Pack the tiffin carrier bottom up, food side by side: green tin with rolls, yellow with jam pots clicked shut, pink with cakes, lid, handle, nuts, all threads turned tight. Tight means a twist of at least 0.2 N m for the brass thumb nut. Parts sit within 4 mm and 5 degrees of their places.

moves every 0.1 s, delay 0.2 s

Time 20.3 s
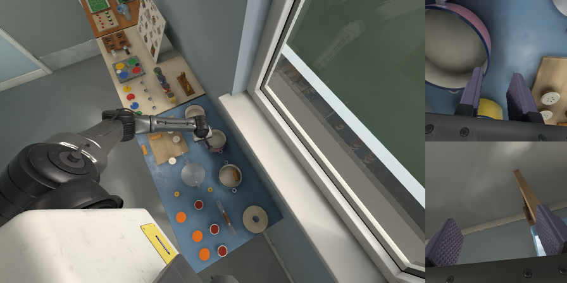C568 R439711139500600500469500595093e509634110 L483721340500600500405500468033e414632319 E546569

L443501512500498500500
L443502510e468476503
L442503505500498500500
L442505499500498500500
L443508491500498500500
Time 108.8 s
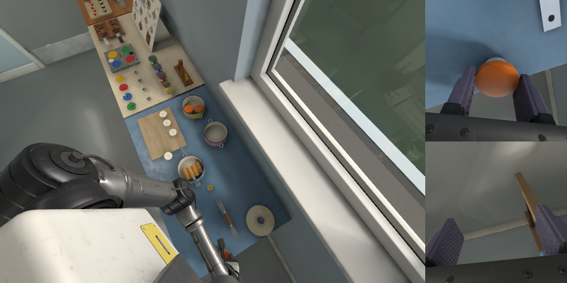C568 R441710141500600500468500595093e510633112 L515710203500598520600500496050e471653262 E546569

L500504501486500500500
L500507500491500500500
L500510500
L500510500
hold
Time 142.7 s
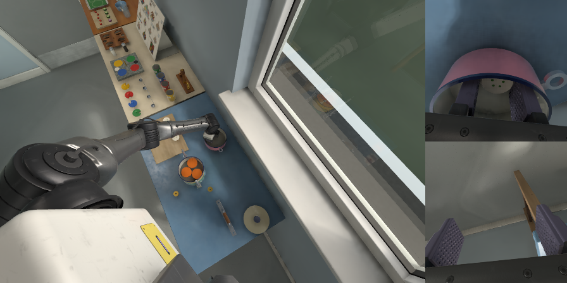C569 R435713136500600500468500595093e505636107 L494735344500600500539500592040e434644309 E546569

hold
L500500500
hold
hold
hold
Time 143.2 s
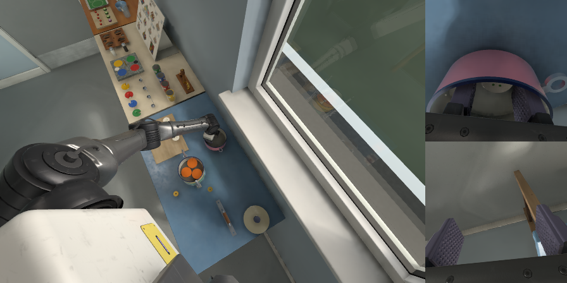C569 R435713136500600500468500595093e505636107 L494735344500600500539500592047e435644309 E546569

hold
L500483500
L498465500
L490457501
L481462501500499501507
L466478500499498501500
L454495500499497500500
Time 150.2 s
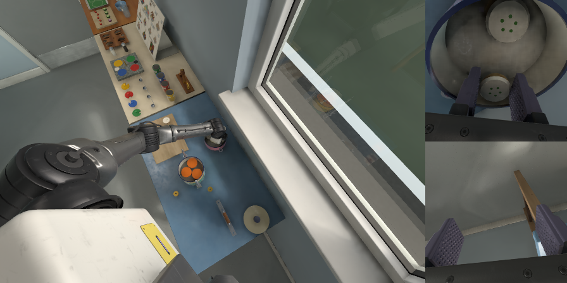C569 R435713136500600500468500595093e505636108 L506732339514599507538488592039e435647306 E546569

L500504500500500500507
hold
hold
hold
hold
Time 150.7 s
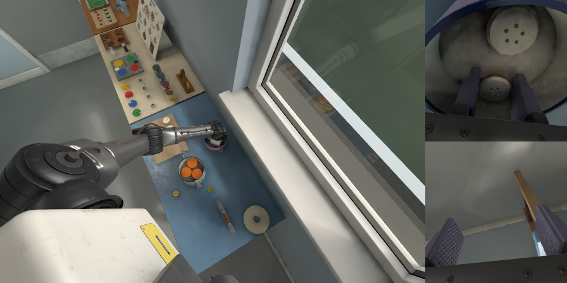C569 R435713136500600500468500595093e505636107 L507735339514599507538488592039e437647305 E546569

hold
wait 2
L497483499
L494465498
L484457500500503501500
R500500501 L475462503500507502508
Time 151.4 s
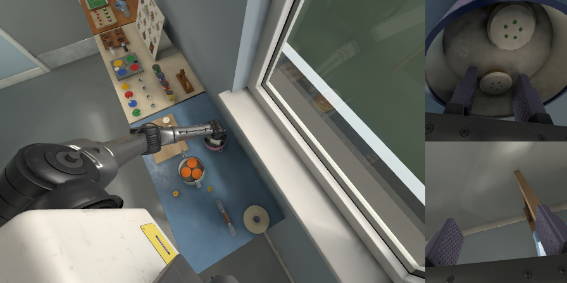C569 R435713136500600500468500595093e505636108 L505728339514599508538487592046e431646307 E546569

L464478508500512502500
L455494512499516503500
L450503515499518504500
L450504516499519503500
L450504516500519503500
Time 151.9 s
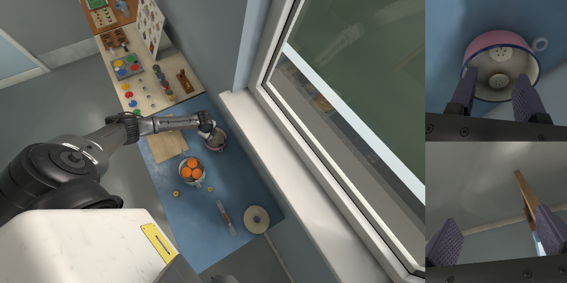C569 R435713136500600500468500595093e505636107 L487718343511599505557490581054e413638314 E546569

L449504516500518503500
L450505516500518503500
L451504516500518503500
L451504516500518504500
L450504516500518504500
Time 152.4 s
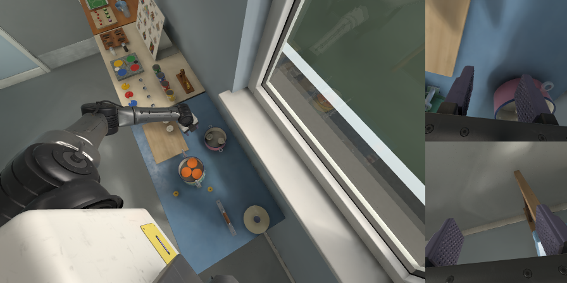C569 R435713136500600500468500595093e505636108 L461720351507600502581493558054e399628318 E546569

L450504516500518503500
L452504516500518503500
L458503514500516503500
L468502511500513502500
L481501506
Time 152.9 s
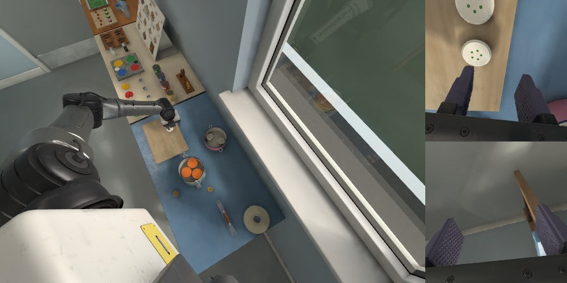C569 R435713136500600500468500595093e505636108 L438722359501600501595498532054e392621320 E546569

L493501502500502501500
hold
hold
L501513498
L502526497
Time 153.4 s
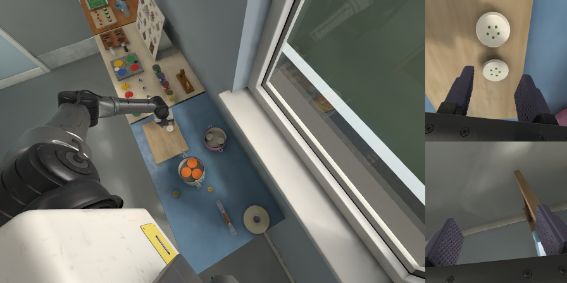C569 R435713136500600500468500595093e505636107 L431723361500600500597500523054e390619320 E546569

L503529496
L502522498
L500512500
hold
hold
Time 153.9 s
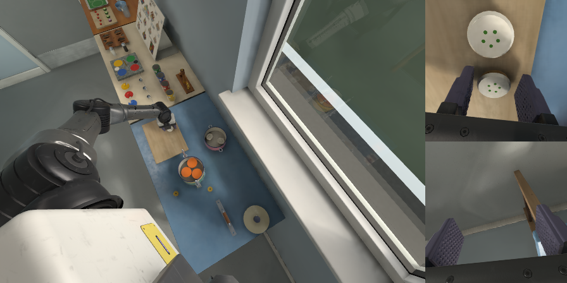C569 R435713136500600500468500595093e505636108 L432734360500600500597500524054e397627317 E546569

L499500500500500500486
hold
L500500500
hold
hold
hold
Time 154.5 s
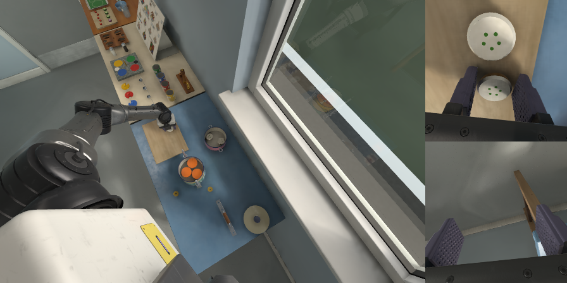C569 R435713136500600500468500595093e505636107 L432734360500600500597500524042e397627317 E546569

hold
hold
L503481499500501500500
L509465497500503500500
L524466492500507500500
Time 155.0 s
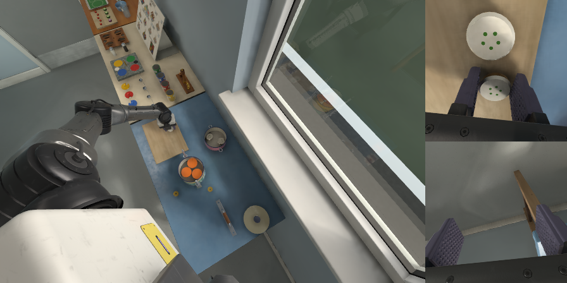C569 R435713136500600500468500595093e505636108 L433732359500600500597500523041e395626318 E546569

L542482483499512500500
L555493477499515500500
L556496478500515500500
L554496480500515500500
L555497479500515500500
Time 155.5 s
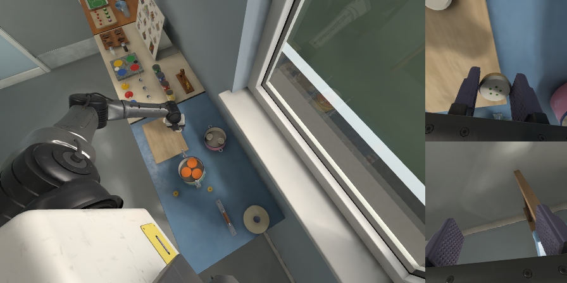C569 R435713136500600500468500595093e505636108 L453722351500600500600500503040e398624321 E546569

L556498478500515500500
L555497478500515499500
L554497479500515500500
L553497480500515500500
L548498482500513500500
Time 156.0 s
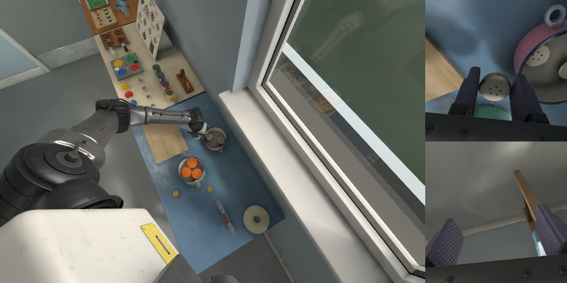C569 R435713136500600500468500595093e505636108 L481720341500600500597500476040e414632321 E546569

L537498485500511500500
L521499492
L508499497
hold
hold
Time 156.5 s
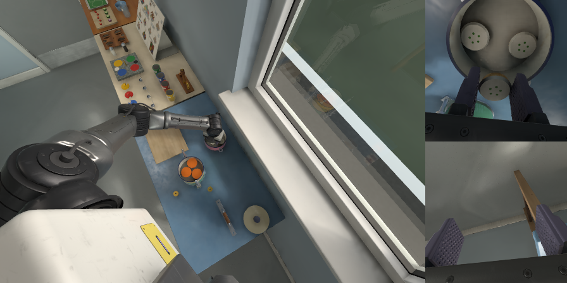C569 R435713136500600500468500595093e505636108 L498719335500600500592500462040e427635320 E546569

hold
hold
L499516500500501500500
L499530500
L500533498
L501525499
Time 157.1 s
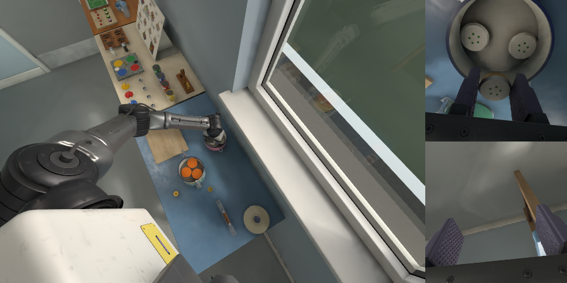C569 R435713136500600500468500595093e505636108 L497724335500600500592500461040e429637318 E546569

L500514501
L500506501500500500506
hold
hold
hold
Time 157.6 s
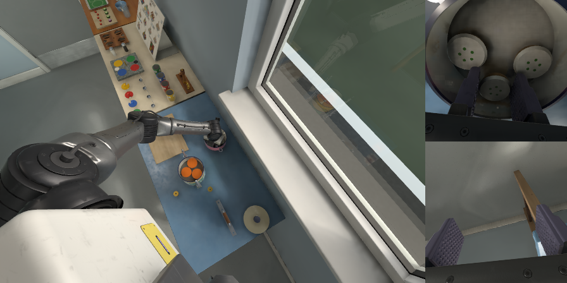C569 R435713136500600500468500595093e505636108 L497733335500600500592500461040e433640315 E546569

hold
hold
L500482500
L497465501500499500507
L487460508500498500500
L474469515500496500500
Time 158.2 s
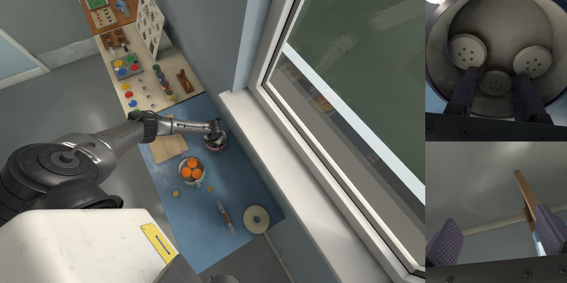C569 R435713136500600500468500595093e505636107 L497728334500600500592500461046e429637318 E546569

L463484521500495500500
L455497524500494500500
L452503526499493500500
L452504527499492500500
L452504527500493500500
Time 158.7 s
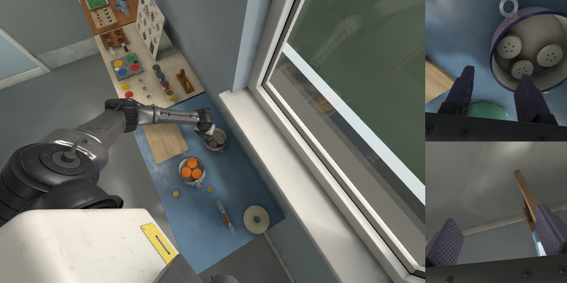C569 R435713136500600500468500595093e505636107 L481718344500600500595500469053e412629322 E546569

L452504527500493500500
L452504526500493500500
L453504527500493500500
L452504527500493500500
L452504527500493500500
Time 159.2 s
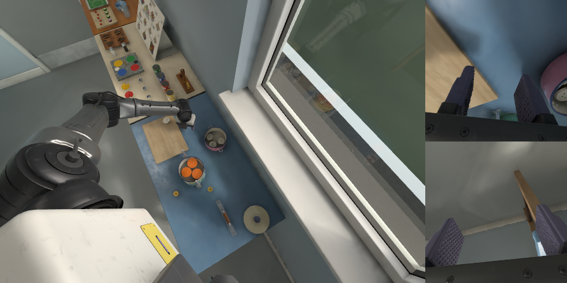C569 R435713136500600500468500595093e505636108 L456720357500600500598500481053e401623323 E546569

L452504527501493500500
L454504526501493500500
L460503522500494501500
L468502518500495501500
L482501510
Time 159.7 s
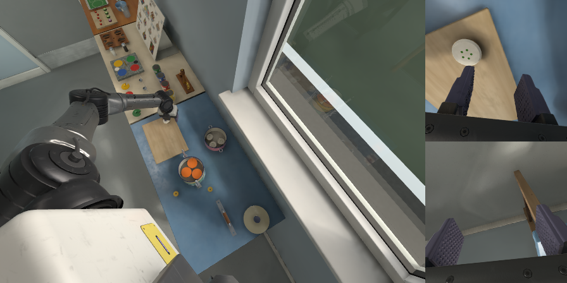C569 R435713136500600500468500595093e505636107 L431722371500600500600500494053e396620323 E546569

hold
L500500500500500500500
hold
L500502499
L500513492
L501525486
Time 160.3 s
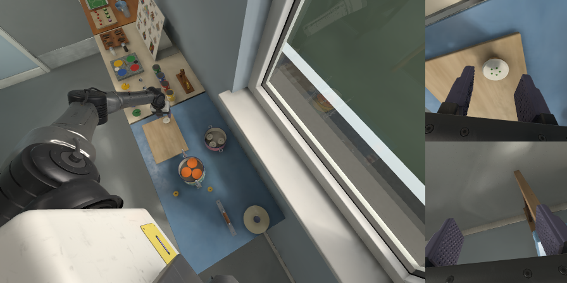C569 R435713136500600500468500595093e505636108 L425723375500600500600500497053e396620323 E546569

L501529486
L501523492
L500512499
L500504500
hold
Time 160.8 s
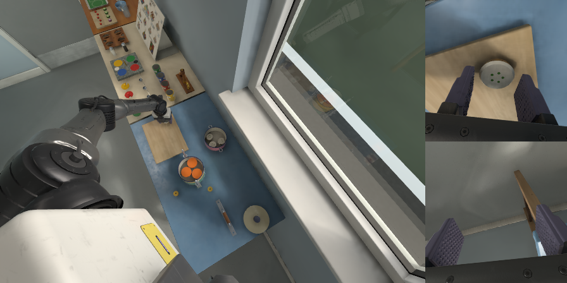C569 R435713136500600500468500595093e505636108 L425733370500600500600500497053e401627320 E546569

L500500500500500500487
L500500500
hold
hold
hold
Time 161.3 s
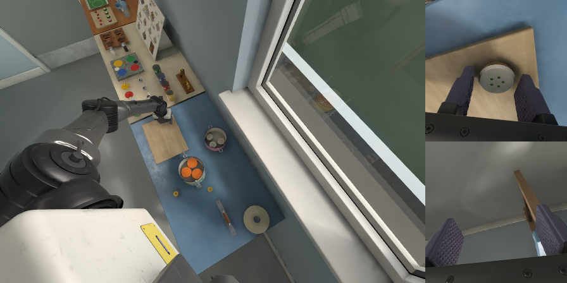C569 R435713136500600500468500595093e505636107 L425734370500600500600500497051e402628319 E546569

hold
L500500500500500500497
hold
hold
hold
hold
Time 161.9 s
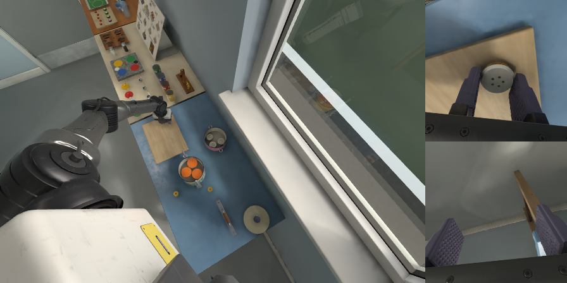C569 R435713136500600500468500595093e505636107 L425734370500600500600500497039e402628319 E546569

hold
L503482499
L509465498500501500500
L523466494501504499500
L542480488502506498500
L555492483502507497500
L558496484502507497500
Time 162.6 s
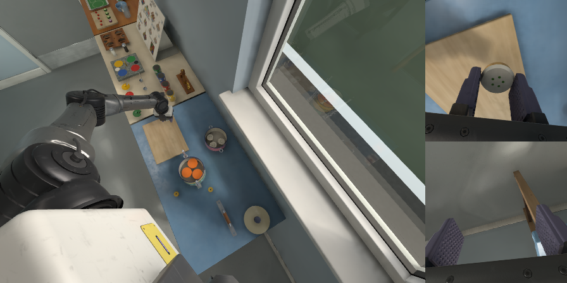C569 R435713136500600500468500595093e505636107 L435723367501600502600499493039e395620322 E546569

R500500501 L556496485501508497500
L556496484502508497500
L555497483502507497500
L555497483502507498500
L555497484502508498500
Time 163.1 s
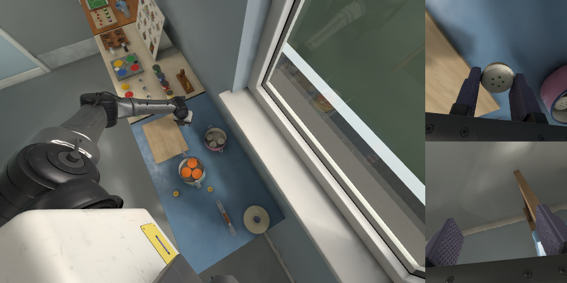C569 R435713136500600500468500595093e505636107 L461721360506600505598495480039e402624323 E546569

L556497485502508497500
L555497484502508497500
L554497484502507497500
L548497486502506498500
L538498489501505498500
